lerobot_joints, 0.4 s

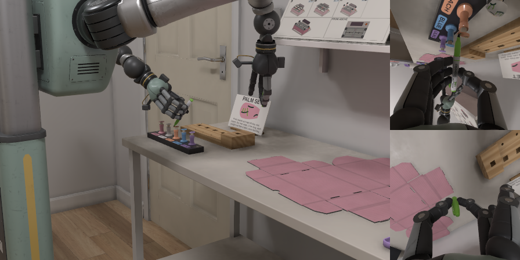R joints 114 38 -114 96 -73 17 87, 574 -211 182, 6 9 -99, 49 86 10, 5, tips 0 -12 144, 23 89 140, 0 10 145, -23 78 145. L joints 88 64 -117 133 -12 -13 -15, 455 61 122, 37 -73 -58, 89 45 0, 6, tips 0 13 144, 23 -11 146, 0 -11 146, -23 -11 146. Torso joints 688. Base. Camera -445 -1340 448, 55 80 -23, 83 -56 -1
{"right_j1.pos": 113.8, "right_j2.pos": 38.2, "right_j3.pos": -113.8, "right_j4.pos": 96.3, "right_j5.pos": -73.2, "right_j6.pos": 17.4, "right_j7.pos": 87.4, "right_grip.pos": 4, "right_thumb_x.pos": 0.0, "right_thumb_y.pos": -12.2, "right_thumb_z.pos": 143.6, "right_index_x.pos": 23.0, "right_index_y.pos": 88.9, "right_index_z.pos": 140.1, "right_middle_x.pos": 0.0, "right_middle_y.pos": 10.3, "right_middle_z.pos": 145.5, "right_ring_x.pos": -23.0, "right_ring_y.pos": 77.6, "right_ring_z.pos": 144.9, "left_j1.pos": 88.3, "left_j2.pos": 64.1, "left_j3.pos": -116.9, "left_j4.pos": 132.9, "left_j5.pos": -11.9, "left_j6.pos": -12.6, "left_j7.pos": -15.2, "left_grip.pos": 5, "left_thumb_x.pos": 0.0, "left_thumb_y.pos": 12.9, "left_thumb_z.pos": 144.3, "left_index_x.pos": 23.0, "left_index_y.pos": -10.7, "left_index_z.pos": 145.9, "left_middle_x.pos": 0.0, "left_middle_y.pos": -10.6, "left_middle_z.pos": 146.1, "left_ring_x.pos": -23.0, "left_ring_y.pos": -10.6, "left_ring_z.pos": 146.2, "t1.pos": 688.0, "forward.pos": 0.0, "left.pos": 0.0, "turn_left.pos": 0.0}

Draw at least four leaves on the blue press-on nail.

{"right_j1.pos": 113.8, "right_j2.pos": 38.2, "right_j3.pos": -113.7, "right_j4.pos": 96.3, "right_j5.pos": -73.2, "right_j6.pos": 17.4, "right_j7.pos": 87.5, "right_grip.pos": 0, "right_thumb_x.pos": 0.0, "right_thumb_y.pos": 17.4, "right_thumb_z.pos": 126.1, "right_index_x.pos": 23.0, "right_index_y.pos": 89.8, "right_index_z.pos": 139.5, "right_middle_x.pos": 0.0, "right_middle_y.pos": -35.6, "right_middle_z.pos": 107.5, "right_ring_x.pos": -23.0, "right_ring_y.pos": 77.6, "right_ring_z.pos": 144.9, "left_j1.pos": 88.6, "left_j2.pos": 64.6, "left_j3.pos": -116.7, "left_j4.pos": 133.3, "left_j5.pos": -12.3, "left_j6.pos": -12.4, "left_j7.pos": -14.9, "left_grip.pos": 0, "left_thumb_x.pos": 0.0, "left_thumb_y.pos": -17.4, "left_thumb_z.pos": 127.0, "left_index_x.pos": 23.0, "left_index_y.pos": 7.4, "left_index_z.pos": 137.1, "left_middle_x.pos": 0.0, "left_middle_y.pos": 9.1, "left_middle_z.pos": 136.4, "left_ring_x.pos": -23.0, "left_ring_y.pos": 10.0, "left_ring_z.pos": 135.5, "t1.pos": 688.0, "forward.pos": -0.1, "left.pos": -0.1, "turn_left.pos": 0.0}
